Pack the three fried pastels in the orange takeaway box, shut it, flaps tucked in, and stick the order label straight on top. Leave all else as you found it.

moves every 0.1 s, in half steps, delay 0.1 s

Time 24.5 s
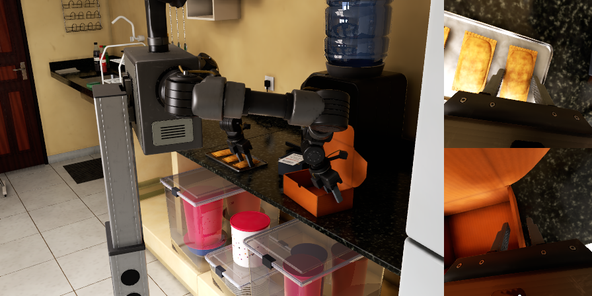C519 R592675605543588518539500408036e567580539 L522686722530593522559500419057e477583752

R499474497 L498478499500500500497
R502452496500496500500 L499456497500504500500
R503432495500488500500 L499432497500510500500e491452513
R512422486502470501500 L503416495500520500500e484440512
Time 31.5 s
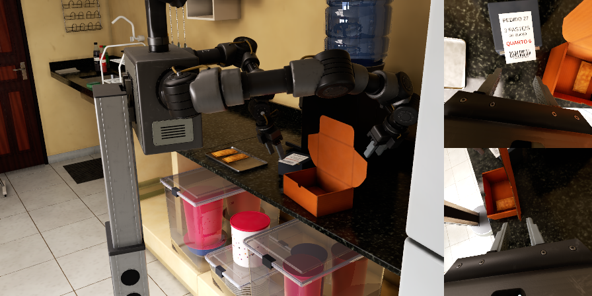C519 R616631593477581554592500540036e567555535 L548660678534593517545500411067e519563714

L428500611500496500500
L428500611502496501500
L430498612502496501500
L430498612500496500500
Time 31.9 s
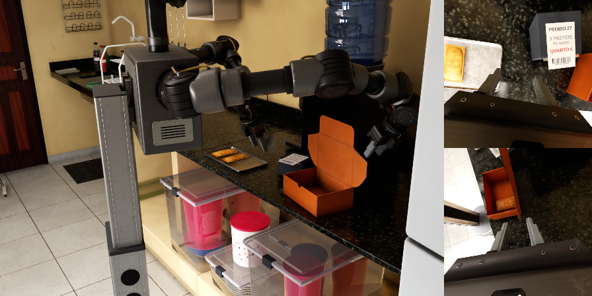C519 R616631593477581554592500539036e567555535 L533660701533593518547500412067e501563737

L430498612500496500500
L428500611500496500500
L428498611500496500500e337506561
L436510602500496500500e352512542
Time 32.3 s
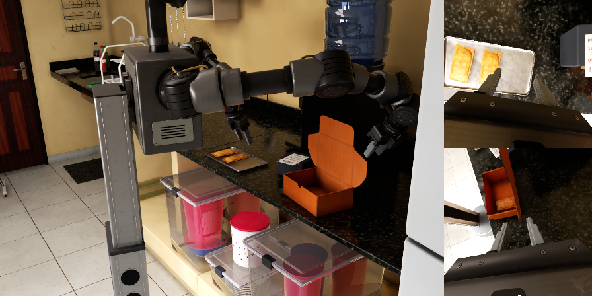C519 R616631593477581554592500539036e567555535 L519660725533593519550500413067e472565756

L448532583500496500500e386518525
L466552554e433526509
L486560526500498500500e474534502
L497550505e496532500
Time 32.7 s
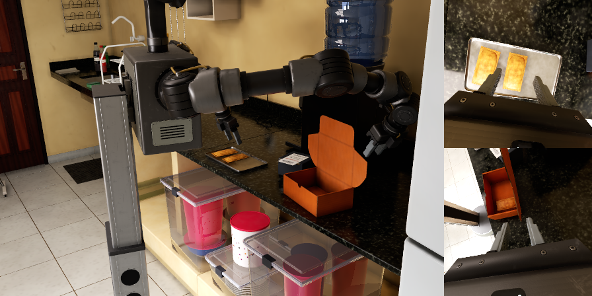C519 R615631593477581554592500539036e567555535 L509667740532593519552500414067e448569762

L501524498e498520499
hold
hold
hold
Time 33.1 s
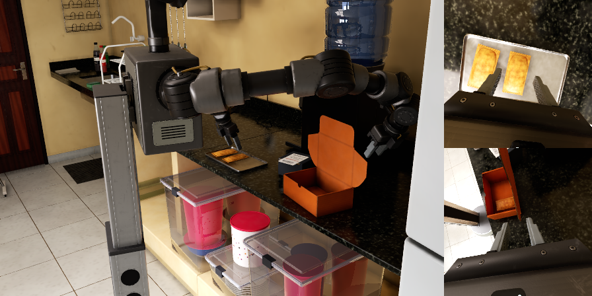C519 R616631593477581554592500539036e567555535 L509672740532593519552500415067e447573762

hold
hold
hold
hold
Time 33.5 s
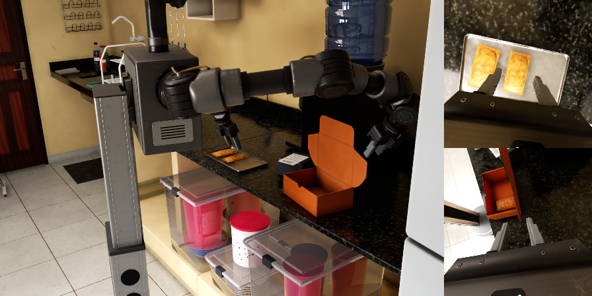C519 R616631593477581554592500539036e567555535 L509672740532593519552500415067e447573762

hold
L500516500
L502536501
L502552501
L502556501
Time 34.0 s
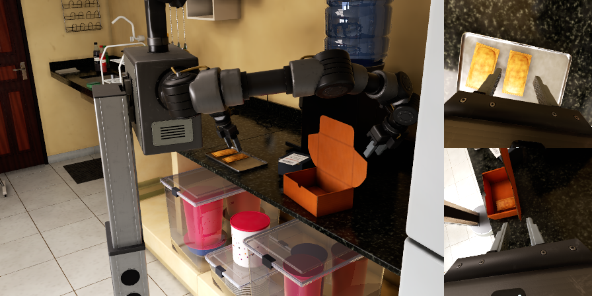C519 R616631593477581554592500539036e567555535 L509675740532593519552500415067e448575762

L500546500
L498532499
L498514499
L498504499
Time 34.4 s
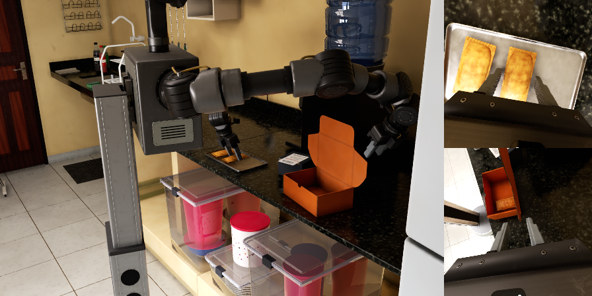C519 R616631593477581553592500539036e567555535 L510685740532593519552500415067e451580761

hold
hold
L500500500500500500497
hold
hold
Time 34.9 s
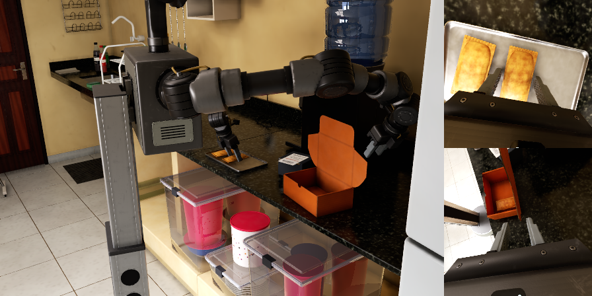C519 R616631593477581554592500539036e567555535 L510686740532593519552500415067e451580761

L500498500500500500497
hold
L500500500500500500497
hold
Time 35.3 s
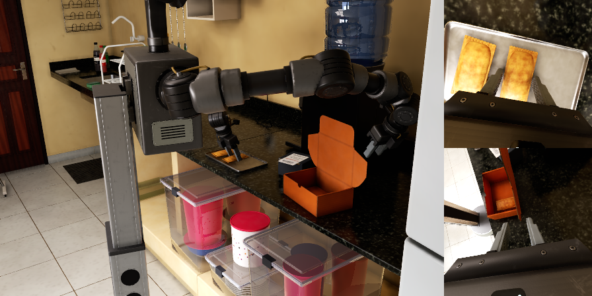C519 R616631593477581554592500539036e567555535 L510686740532593519552500415061e451580761

L500500500500500500497
hold
hold
L500498500500500500497
L501486498
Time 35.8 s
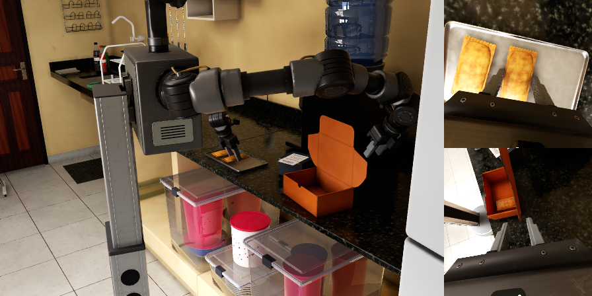C519 R616631593477581554592500539036e567555535 L510686740532593519552500415057e451580761

L501468498
L498440499500506500500
L499416497502512501500
L508404486502516501500e483456507
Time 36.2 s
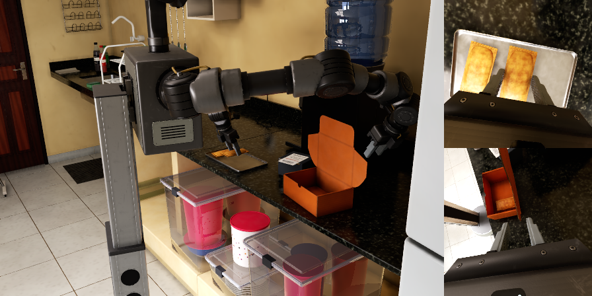C519 R616631593477581554592500539036e567555535 L510677740533593518550500413056e448577761

L521410470500518500500e505458503
L541440441500514500500e560470494
L559472412499508502500e618482480
L574492394
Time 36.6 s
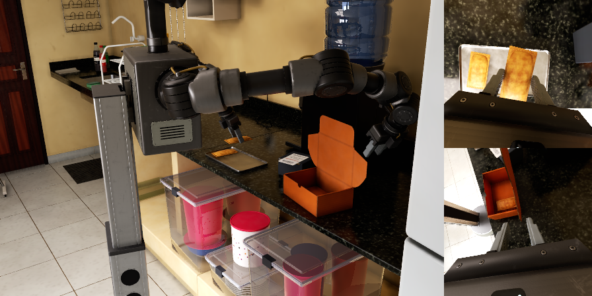C519 R615631593477581553592500539036e567555535 L515661731535592515540500408056e450569762

L577500387
L576502386
L572502389e652492414
L570500388e639492403
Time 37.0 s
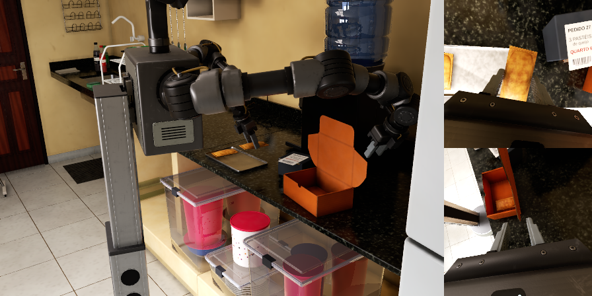C519 R616631593477581553592501539036e567555535 L531662708534593514540500408056e482568751

L570500388
L573502387
L575502388
L574502390
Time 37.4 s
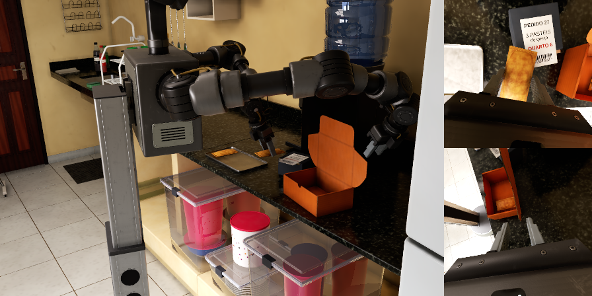C519 R616631593477581554592500539036e567555535 L546662685534593514540500408056e508568730

L572500389
L572500389e559502387
L572500389
L572500389
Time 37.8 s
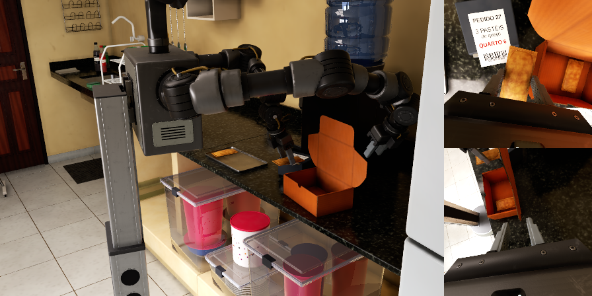C519 R616631593477581554592500539036e567555535 L561662662534593515540500408056e523569706

L569504394
L559500412
L543500437
L522500469
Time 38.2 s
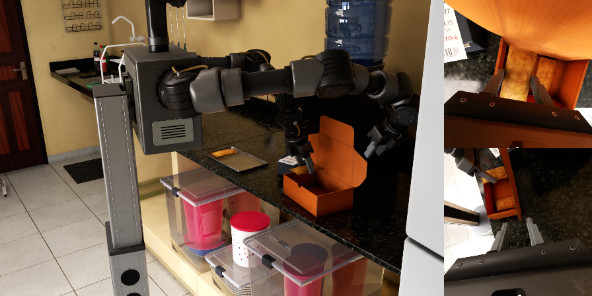C519 R616631593477581554592500539036e567554535 L575663641534593515540500408056e530571683

hold
L499498502
hold
hold
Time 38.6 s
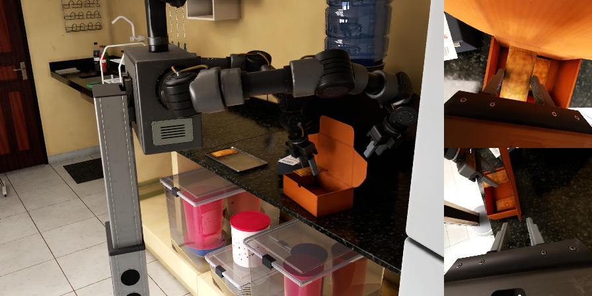C519 R616631593477581554592500539036e567554535 L576663639534593514540500408056e531572678

hold
L507520504
L512542507
L508570507
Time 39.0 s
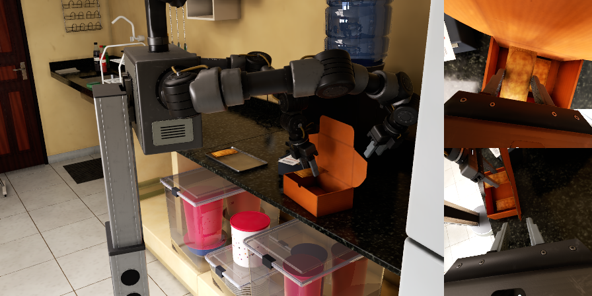C519 R616631593477581554592500539036e567554535 L577666639534593515540500408056e531573678

L504588505
L501584503501502498500
L500564500
L498540499
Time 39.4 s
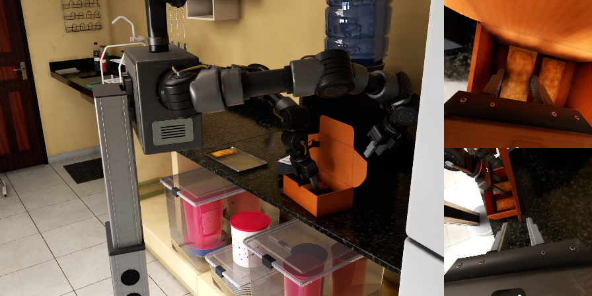C519 R616631593477581554592500539036e567554535 L578682640534593515539500408056e530584676

L496522498500500500500
L498508499
hold
hold
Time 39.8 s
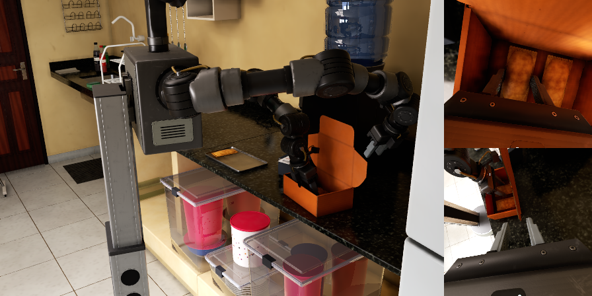C519 R616631593477581554592500539036e567554535 L578686640535593515539500408056e529589675

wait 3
L497498501
hold
L499500502
hold
hold
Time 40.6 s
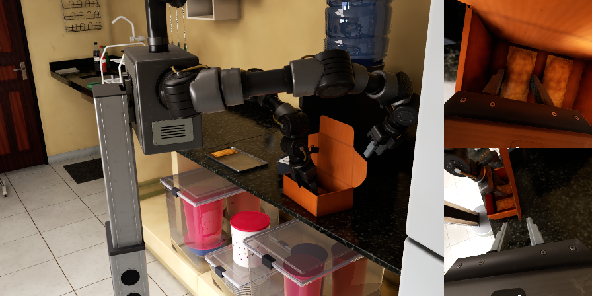C519 R616631593477581554592500539036e567554535 L578686640535593515539500408056e529589675

L500498500500500500511
L500496500
hold
L498494499e504488497
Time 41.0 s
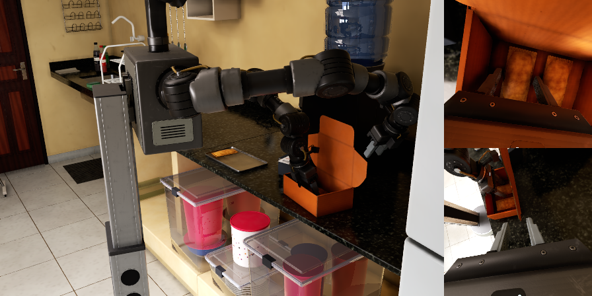C519 R616631593477581554592500539036e567554535 L578686640535593515539500408067e529588675

L496474498
L495446497
L494410499
L486390504
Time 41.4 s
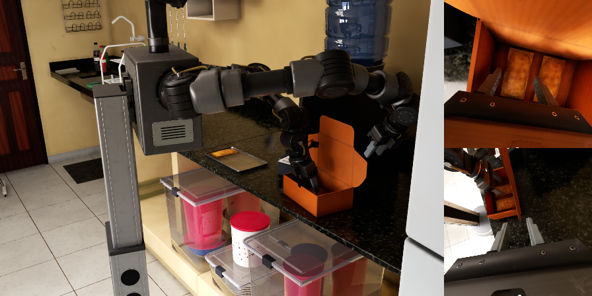C519 R616631593477581554592500539036e567555535 L577678640535593515539500408067e530584676

L472408530
L454440559
L441472588e483452589
Re501498498 L431490606499498502500e475456596
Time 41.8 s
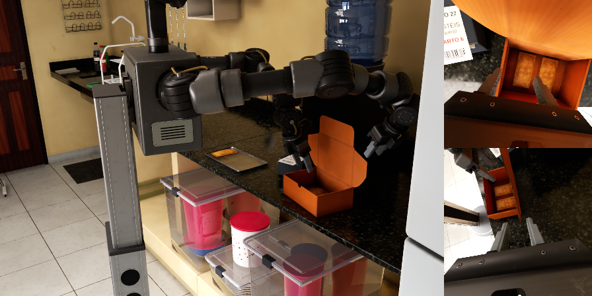C519 R616631592477581554592500539036e567555535 L570661647535592515539500408067e530571686

L426498615e464470608
L423500615501498503500
L424500614502498501500
L423500613
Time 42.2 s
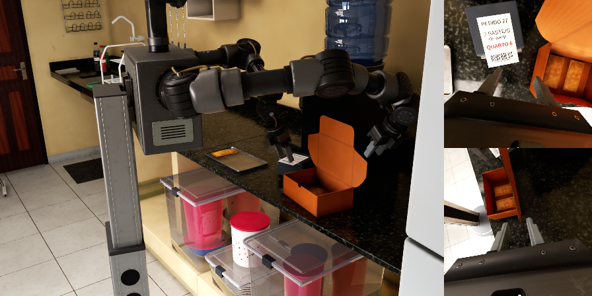C519 R616631593477581554592500539036e567554535 L556660671535593515540500408067e523564708

L424500611500498500500
L425500612
L425500612
L425498612499498502500
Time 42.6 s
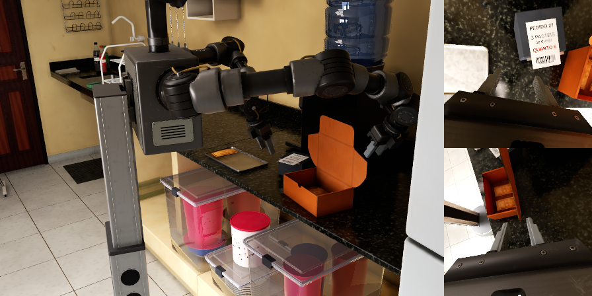C519 R616631593477581554592500539036e567554535 L540660694535592515541500409067e507564731

L425498612
L426498610500498500500
L426498610
L425498612502498501500
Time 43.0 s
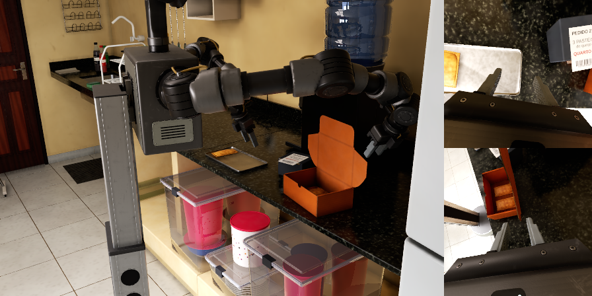C519 R616631593477581554592500539036e567554535 L525660717534593515542500409067e480565752

L425498612
L426498610500498500500
L425498612
L427502608
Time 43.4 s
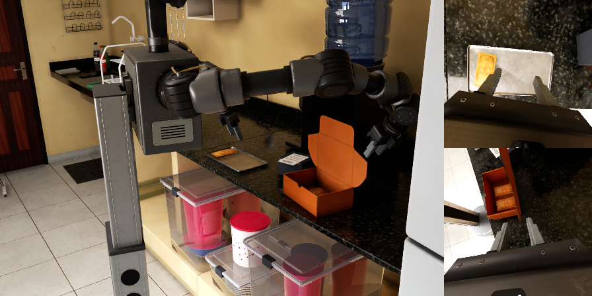C519 R616631593477581554592500539036e567554535 L510660740534593516543500410067e446568762

L438520594
L453542570500498500500
L474558540
L492558514
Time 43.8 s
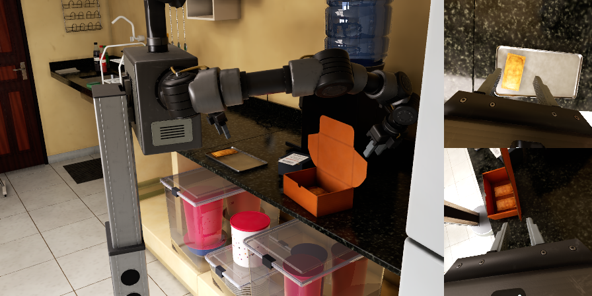C519 R615631593477581554592500539036e567554535 L498665758533593516544500410067e423570762

L502538501
hold
L499500497
hold
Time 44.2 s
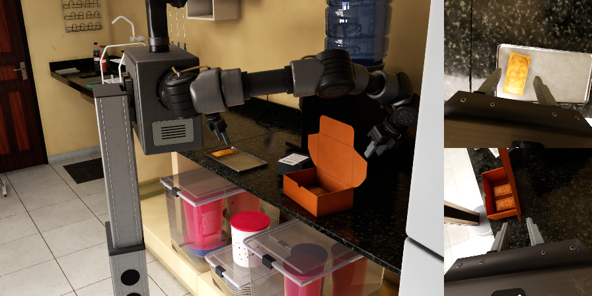C519 R616631593477581554592500539036e567554535 L498672759533593516544500410067e425572762

hold
hold
hold
L503500499
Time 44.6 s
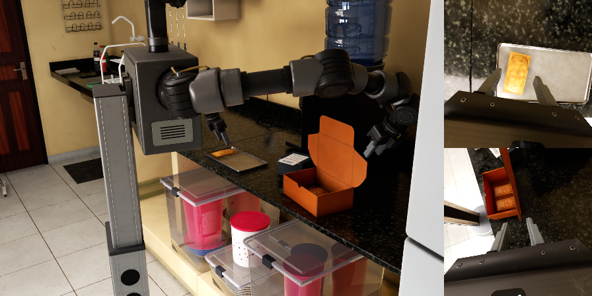C519 R616631593477581554592500539036e567554535 L498672759533593516544500410067e424572762

L501500498
hold
hold
hold
L500518500
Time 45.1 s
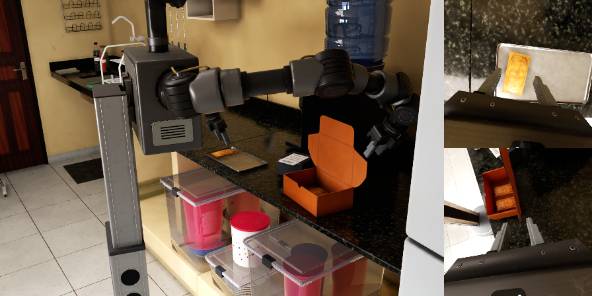C519 R616631593477581554592500539036e567554535 L498672758533593516544500410067e425572762

L498536499
L498552499
L497556501501500498500
L499546502
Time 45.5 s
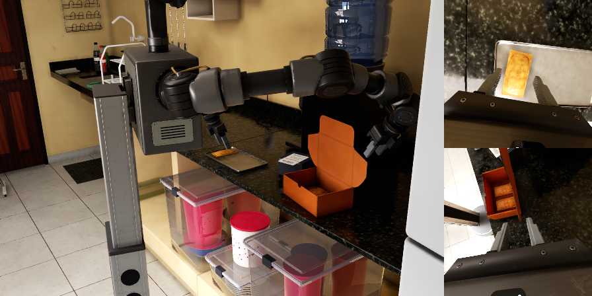C519 R616631593477581554592500539036e567554535 L498678758533593516544500410067e428573762

L498532499
hold
L498504499
hold
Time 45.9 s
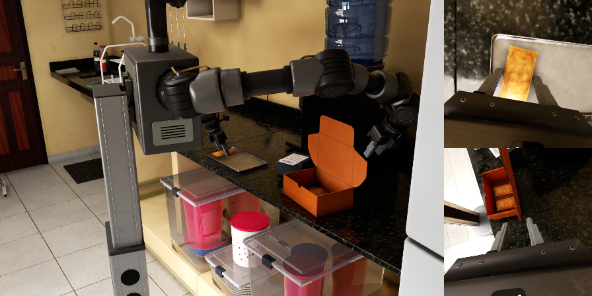C519 R616631593477581553592500539036e567554535 L497686758534593517544500410067e431576762

hold
hold
L500500500500500500497
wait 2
L500498500500500500497
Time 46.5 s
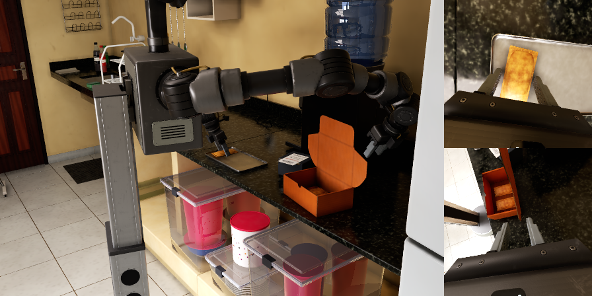C519 R616631593477581554592500539036e567554535 L497686758534593517544500410064e431576762

hold
L500500500500500500497
hold
L500500500500500500497
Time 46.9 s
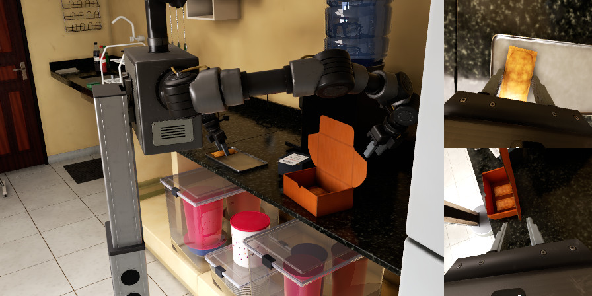C519 R616631593477581554592500539036e567554535 L497686758534593517544500410058e431576762

hold
hold
L500492500500500500497
L500478500
L501452498
